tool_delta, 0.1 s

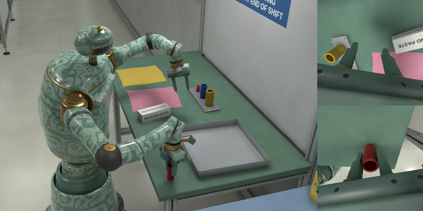R 55 995 1176, -1 100 1, 54 1 -84, 29. L 121 877 1680, 21 98 -3, -97 21 13, 52. Base. Camera 1048, 0 50 86, 100 0 0

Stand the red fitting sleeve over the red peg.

R504512467500500501494 L500500499 B500500500
